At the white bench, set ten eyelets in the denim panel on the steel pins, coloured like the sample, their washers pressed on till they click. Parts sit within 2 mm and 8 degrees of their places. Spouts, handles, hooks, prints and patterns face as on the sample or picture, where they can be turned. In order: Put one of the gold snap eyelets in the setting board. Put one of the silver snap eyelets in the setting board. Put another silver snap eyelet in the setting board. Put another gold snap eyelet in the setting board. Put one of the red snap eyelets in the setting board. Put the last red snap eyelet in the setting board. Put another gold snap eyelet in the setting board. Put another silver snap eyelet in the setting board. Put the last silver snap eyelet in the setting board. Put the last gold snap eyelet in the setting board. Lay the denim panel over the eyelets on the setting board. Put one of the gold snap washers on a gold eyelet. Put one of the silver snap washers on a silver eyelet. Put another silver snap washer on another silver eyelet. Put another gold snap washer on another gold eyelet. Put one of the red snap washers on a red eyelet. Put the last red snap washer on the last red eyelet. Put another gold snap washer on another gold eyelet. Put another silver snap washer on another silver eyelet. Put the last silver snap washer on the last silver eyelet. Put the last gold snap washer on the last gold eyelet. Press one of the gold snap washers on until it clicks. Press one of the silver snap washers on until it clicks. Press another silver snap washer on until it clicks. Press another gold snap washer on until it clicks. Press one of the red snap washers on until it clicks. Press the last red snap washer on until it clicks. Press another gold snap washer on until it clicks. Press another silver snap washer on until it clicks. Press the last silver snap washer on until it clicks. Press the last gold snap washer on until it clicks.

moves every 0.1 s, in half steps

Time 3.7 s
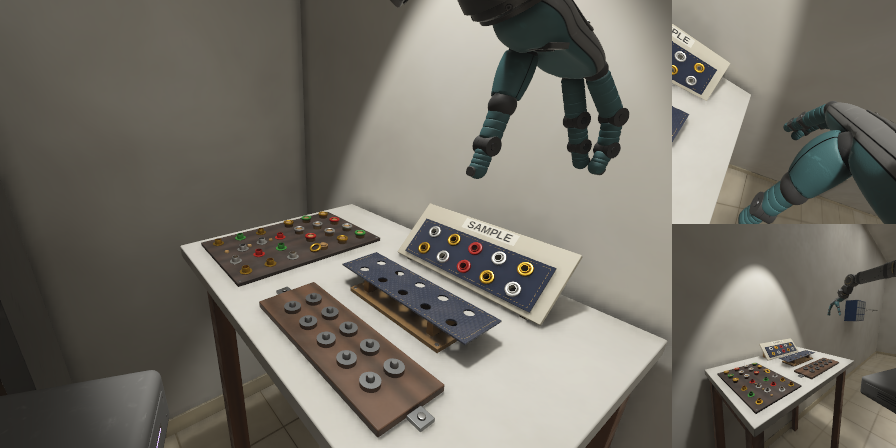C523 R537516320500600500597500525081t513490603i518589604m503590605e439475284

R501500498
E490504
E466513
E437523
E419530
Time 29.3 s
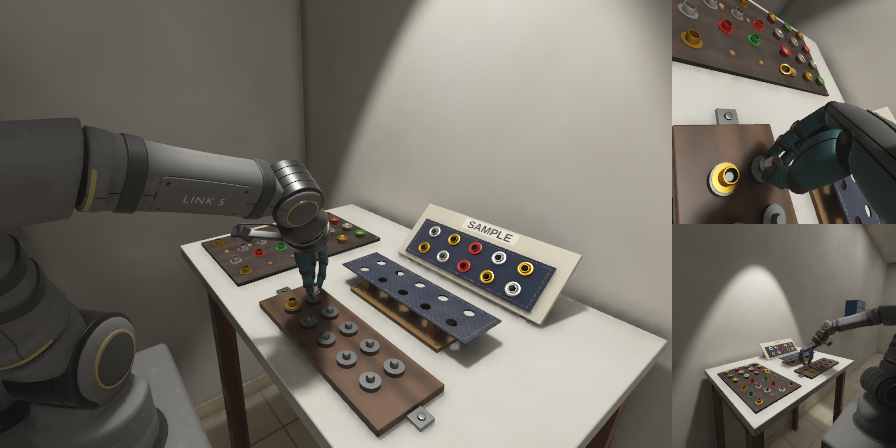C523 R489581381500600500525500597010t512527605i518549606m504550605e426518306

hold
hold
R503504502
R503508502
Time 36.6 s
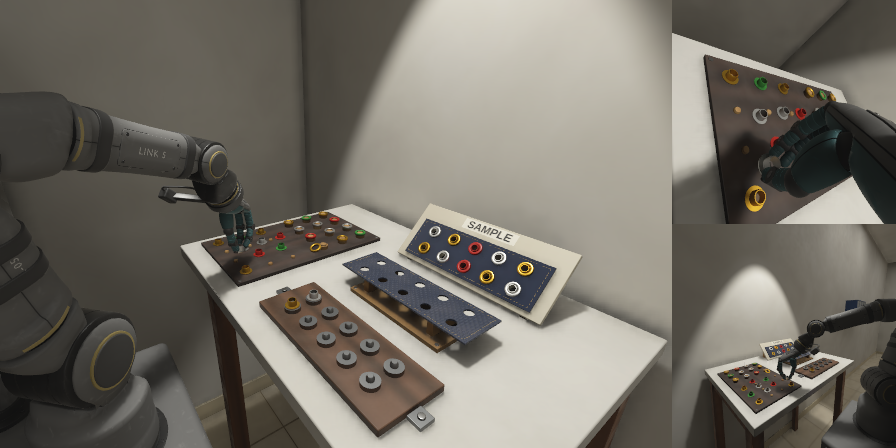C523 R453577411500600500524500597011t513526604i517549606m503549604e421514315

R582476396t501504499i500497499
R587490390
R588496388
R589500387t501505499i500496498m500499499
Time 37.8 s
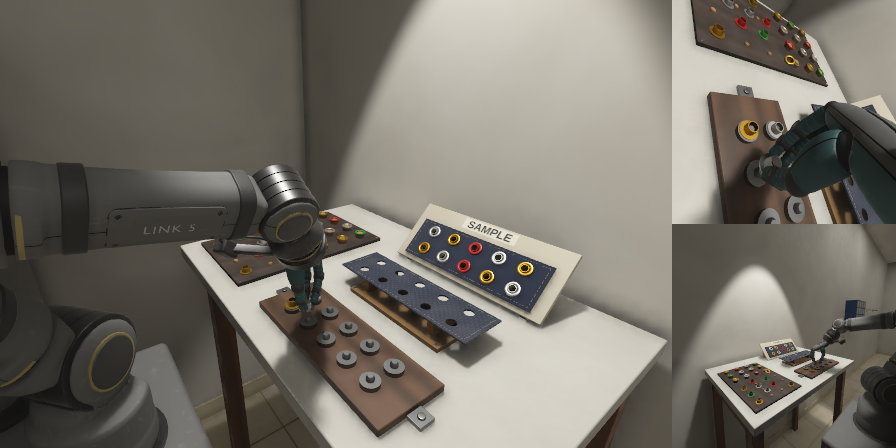C523 R488579366499600500524500597009t513527604i517549605m503548604e421524295

Rt501504500i500495499
Rt501503500i500496499
hold
Rt501504499m500500501
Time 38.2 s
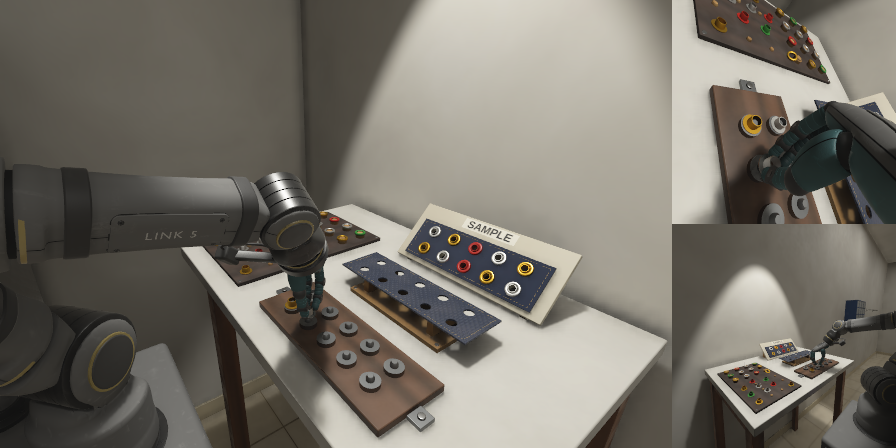C523 R488581365500600500524500597010t513526605i518549606m503548604e421524295

Rt501505499
R503500502
R502504504
R502508504
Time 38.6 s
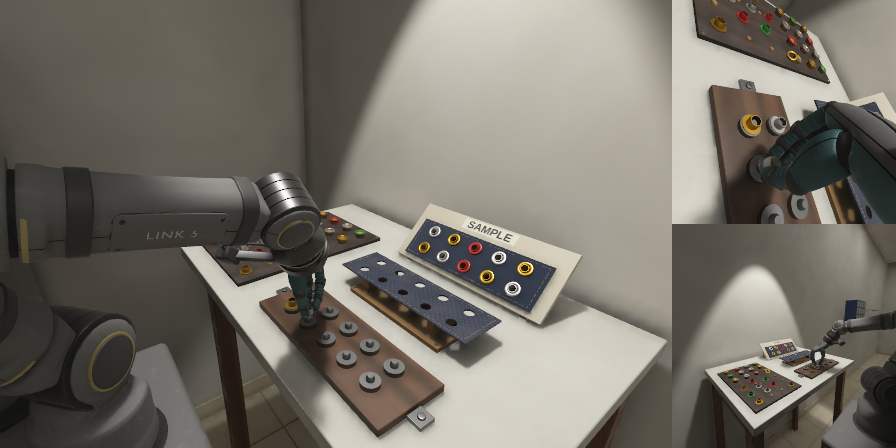C523 R489581366500600500524500597010t513527605i518549606m503548605e422524296

R502512504
R502514501
R502516501
R500514500
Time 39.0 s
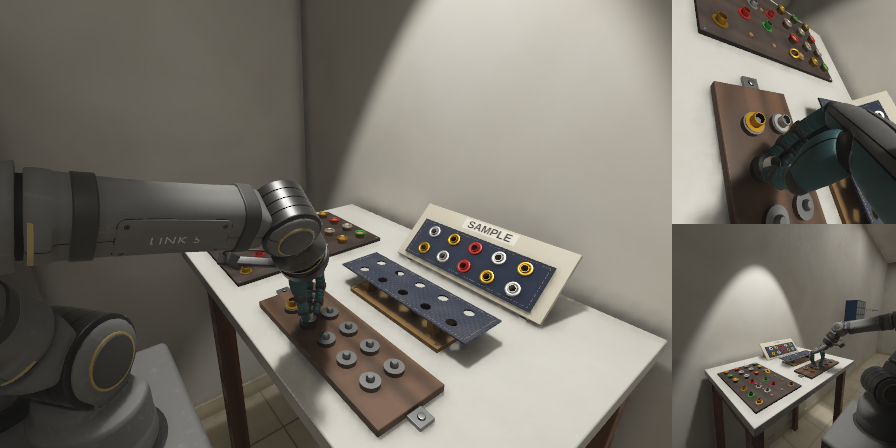C523 R489583366500600500524500597010t513527605i518549606m503548605e422524296

R502510501
hold
hold
hold
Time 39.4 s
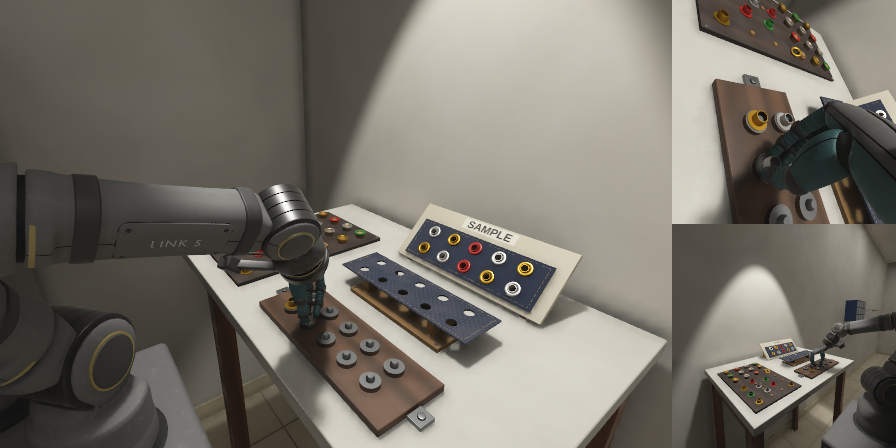C523 R489584366500600500524500597010t513526605i518549606m503548605e422524296

Rt501502499i500498499
Rt499500500i500501500
Rt500499500m500501500
Rt500499500i500502500m500502500
Rt500498500i500502500m500504500
Rt500497500i500503500m500504500
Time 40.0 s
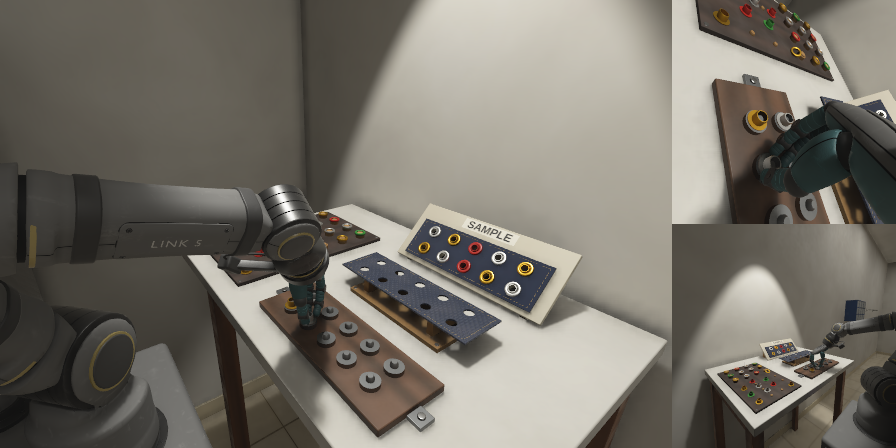C523 R489584366500600500524500597014t513524605i518551606m503550605e422524296

Rt500492500i500509500m500512501
Rt500488500i500514500m500516501
Rt500489500i500513500m500514501
Rt500494500m500508500
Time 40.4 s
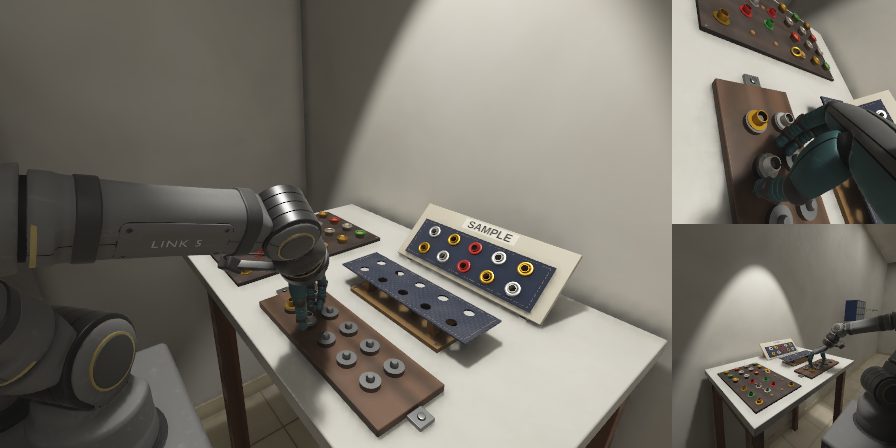C523 R489584366500600500524500597040t513513605i518565606m503565606e422524296

hold
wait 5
R500492500
R500480500
R492466511
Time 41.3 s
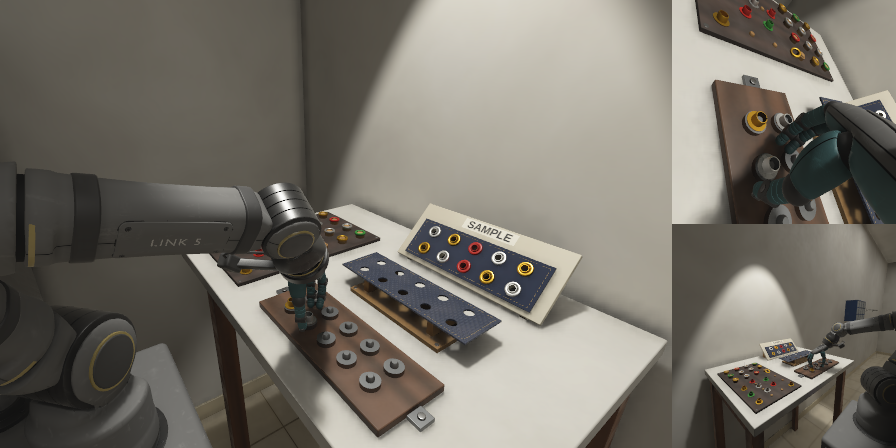C523 R489583366500600500524500597043t513512605i518567606m503567606e422524296

R477454532
R455456559
R435466584
R420480600
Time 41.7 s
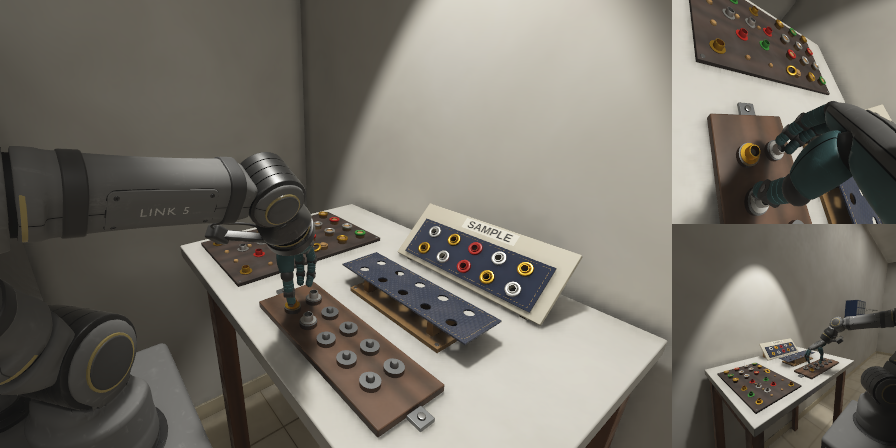C523 R483576373500600499524501597043t513512605i518567606m503567606e420523297

R415490609
R411498611
R411502611
R412508609
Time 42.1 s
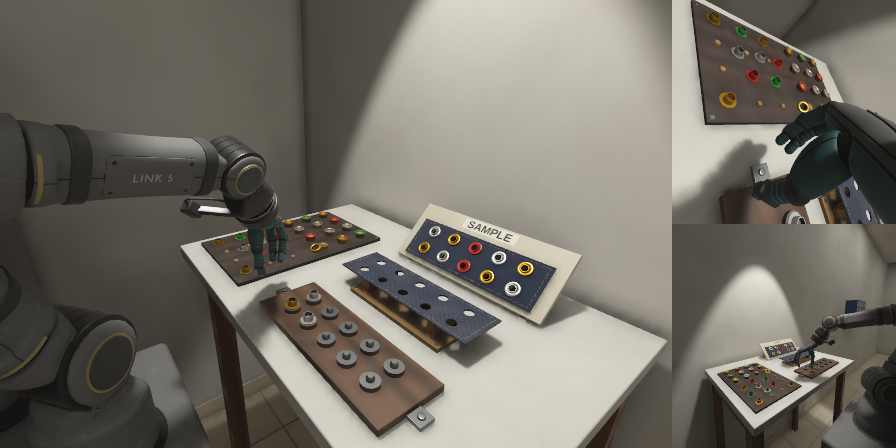C523 R469575391500600499525501597043t513512605i518567606m503567606e419520303

R417514605
R431526586503500500500
R452536559
R474536533
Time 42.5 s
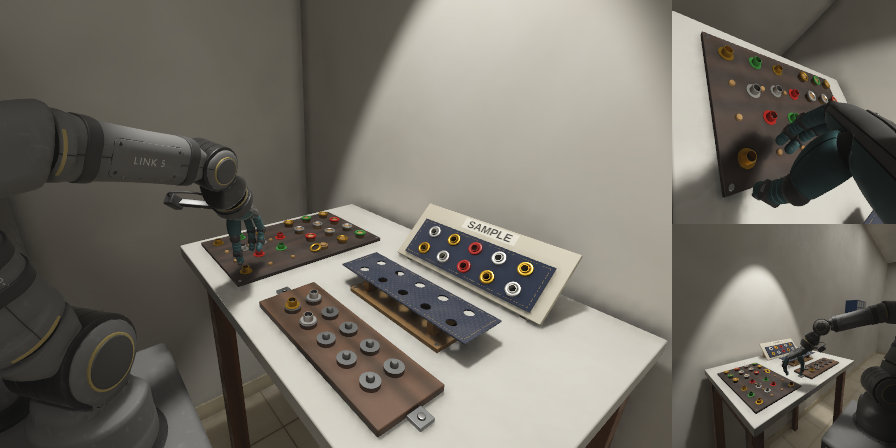C523 R457579405500600499525501597043t513512605i518567606m503567606e420516310

R489526515
hold
hold
hold
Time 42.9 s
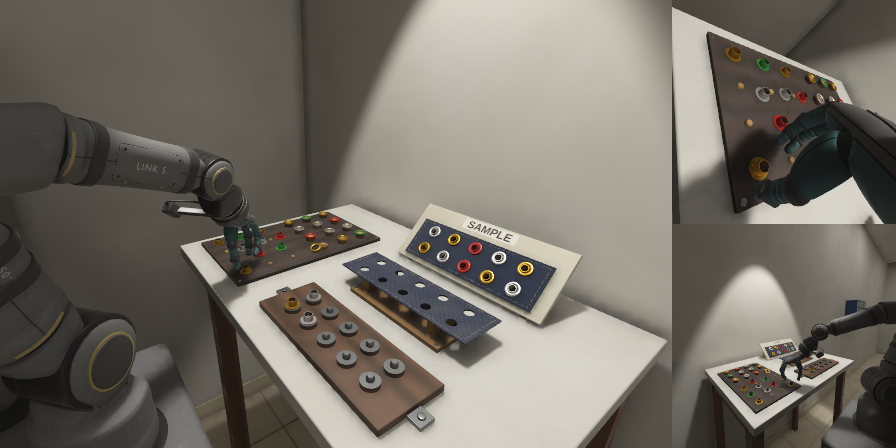C523 R455582407500600500525500597043t513512605i518567606m503567606e420515312

hold
R503512500t500507500i500494500m500494500
R504524501499500502500t500513500i500488500m500488500
R503530500t500513500i500487500m500487500
R503528500t500513500i500487500m500487500
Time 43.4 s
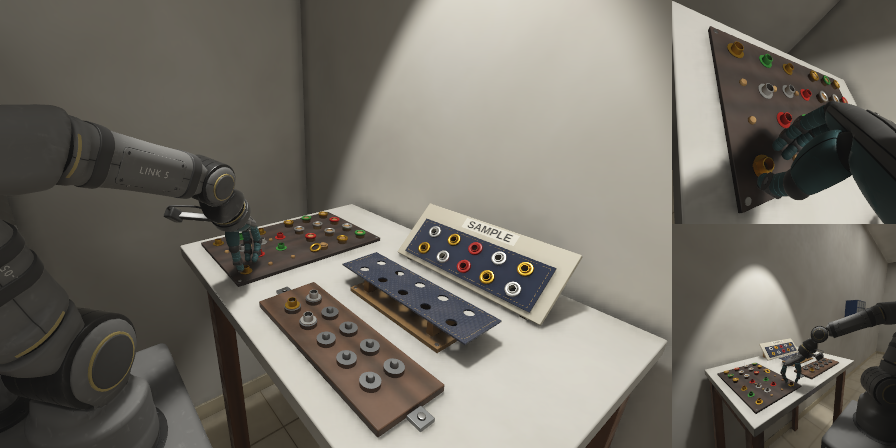C523 R455585407500600500524500597023t513522605i518557606m503557606e421515313

R503518500t500504499i500496499m500499499
Rt500508498i499494498m500497499
Rt500501499i500497499
Rt500505499i500495500m500496500
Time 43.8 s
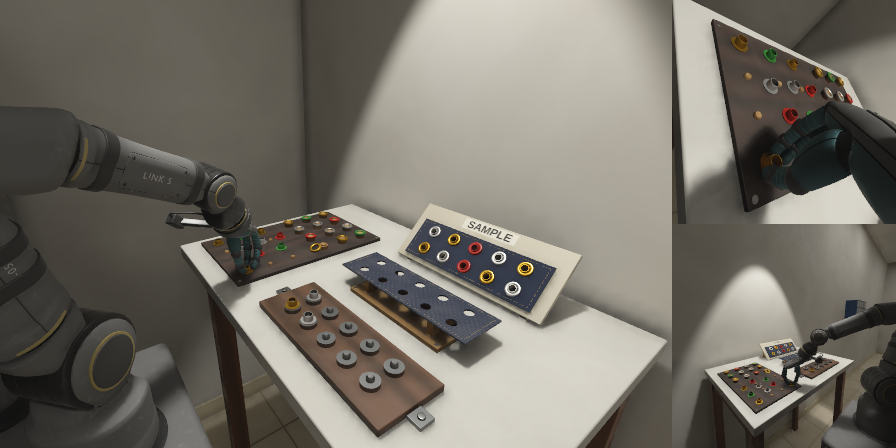C523 R455587407500600500525500597011t513528604i518551605m503552605e421514314

Ri500495499
hold
R501494498t500506498m500498499
R501484498
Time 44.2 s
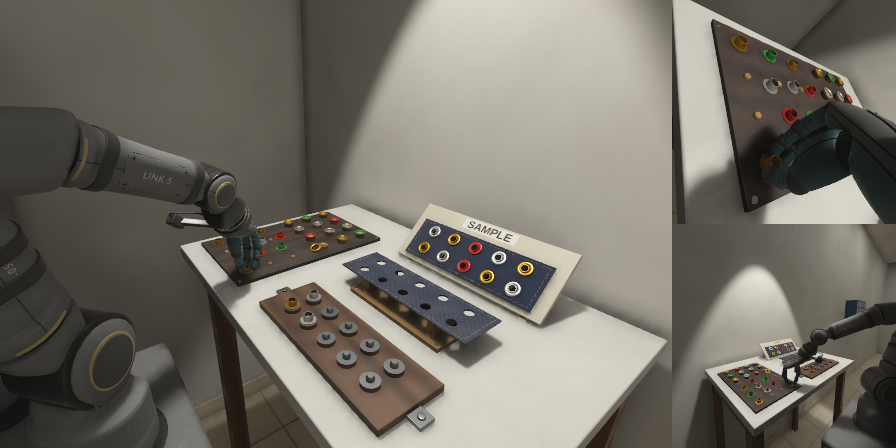C523 R455587407500600500525500597011t513528604i518550605m503551606e421514314

R505464496t500505499
R514448491t501504499e499510477
R539442469e502514467
R564446445
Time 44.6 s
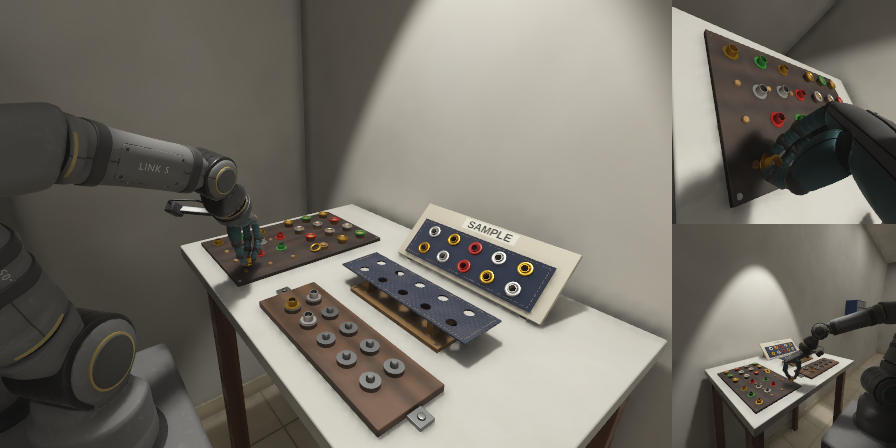C523 R457580406500600500525500597010t512528604i518550605m503550605e421516311

R588462425
R599476414t501505499
R605490408t501506499
R607496407i499495499
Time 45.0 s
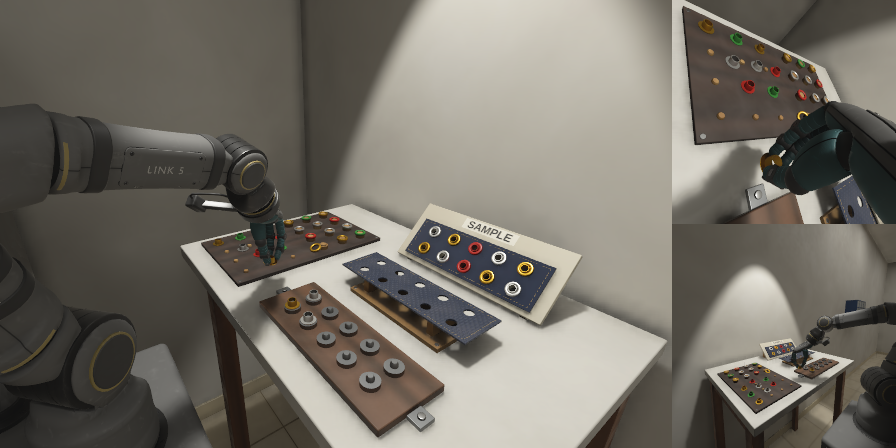C523 R472575393499600500524500597009t512528604i518550605m503550605e422518305

R608502405t502507498
R607506407i499494498m500498499
R599512414i500493498
R585520426
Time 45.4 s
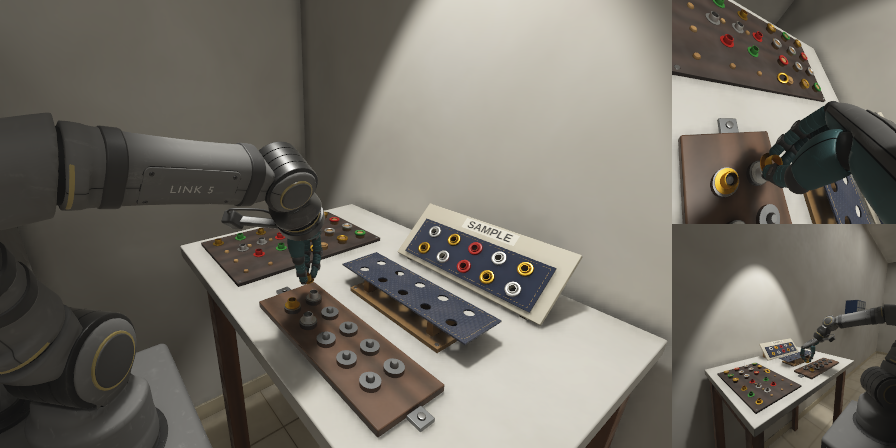C523 R489576378499600500524500597009t513529604i517550606m503549604e425519304

R561528450e528502498
R535532471
R517524487
R505514496
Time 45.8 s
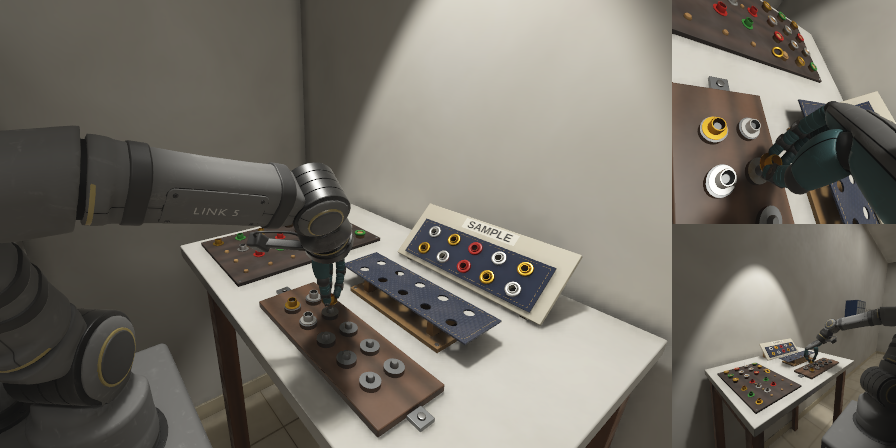C523 R496580371499600500524500597009t513529604i518550606m503549604e429519304

hold
hold
hold
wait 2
R500504500
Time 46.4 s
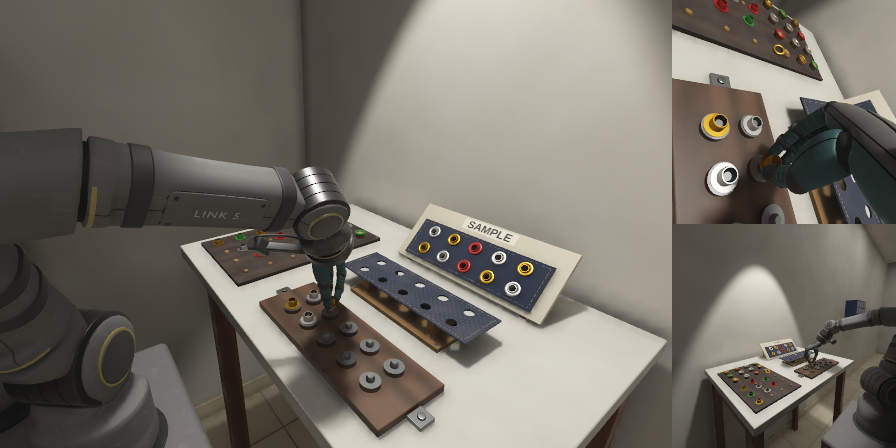C523 R497581371500600500525500597009t513529604i518550606m503549604e429519304

R500508500
R500512500
R500512500
R502514501t500507498m500500501
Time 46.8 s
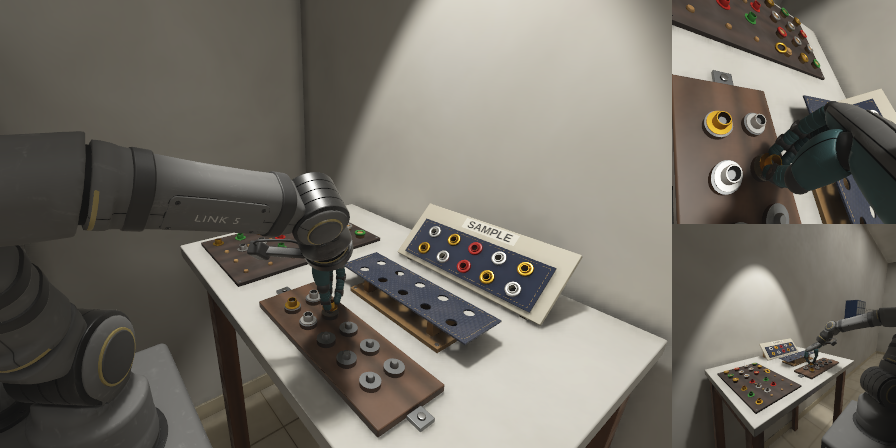C523 R496583371500600500524500597009t513529604i518550606m503549604e429519304

R502516501
hold
hold
hold
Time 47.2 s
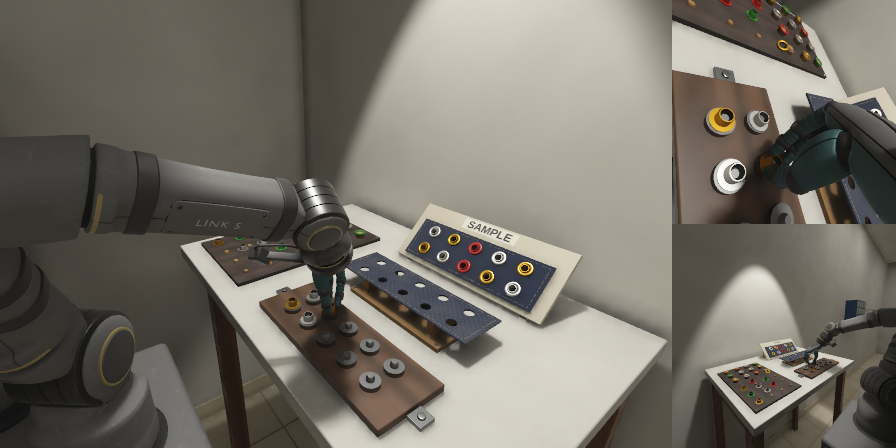C523 R496584371500600500525500597009t512529604i518550606m503549605e429519304

Rt501505499i499495499
Rt500502500i500498500
Rt500499500i500501500m500501500
Ri500502500m500502500
Rt500499499i500503499m500503500
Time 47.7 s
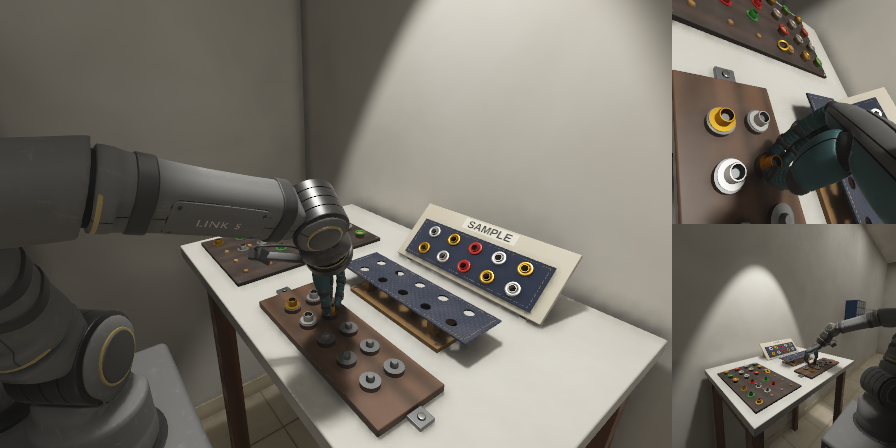C523 R496584371500600500525500597011t512527605i518551606m503549605e429519304

Rt500498500i500503500m500504501
Rt500494500i500507500m500508501
Rt501489500i500511500m500515501
Rt501486500i500513499m500522500
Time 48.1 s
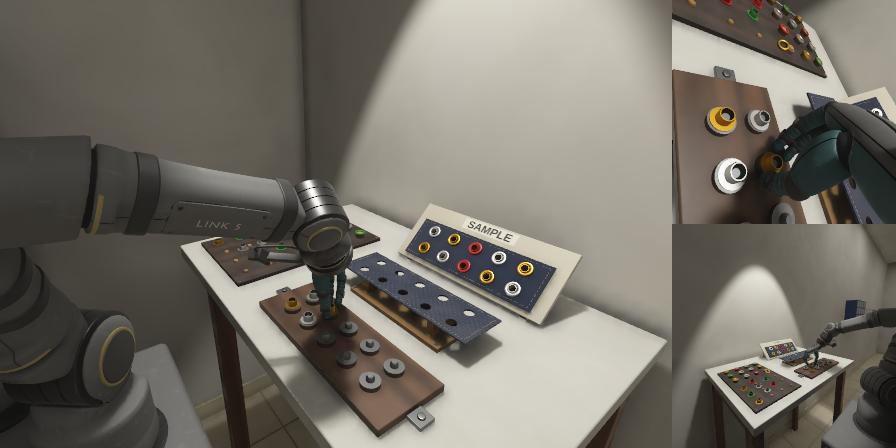C523 R496584371500600500525500597029t512519605i518560606m503560605e429519304

Rt501490500m500513500
Rm500504500
Rt500498500m500498500
hold
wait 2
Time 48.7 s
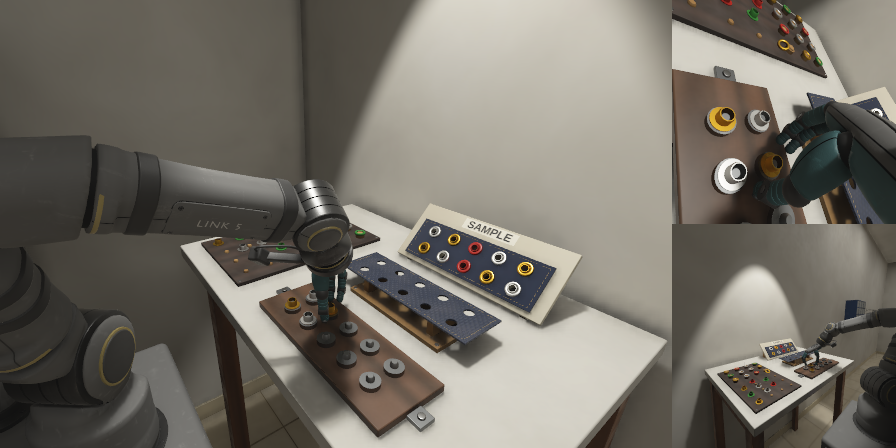C523 R496584371500600500525500597044t513511605i518567605m503568605e429519304

R500488500
R499472504
R485458524
R468452548
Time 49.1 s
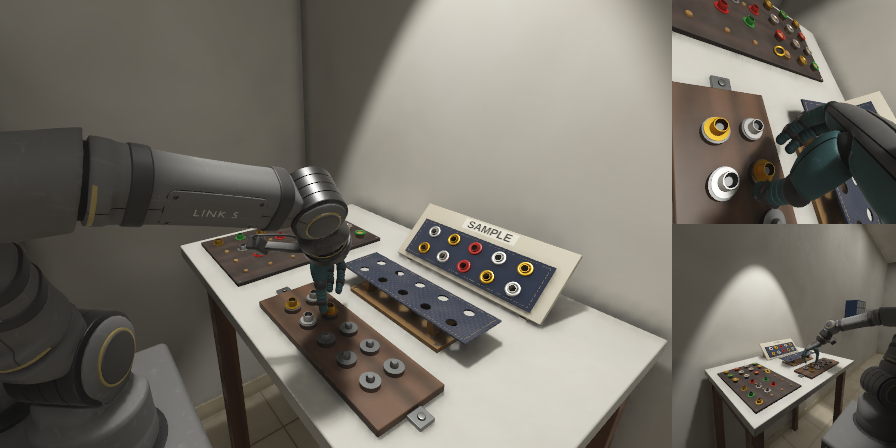C523 R495580373500600500525500597044t513511605i518567605m503567605e429519304

R446462579
R430474600
R419486612
R416494617
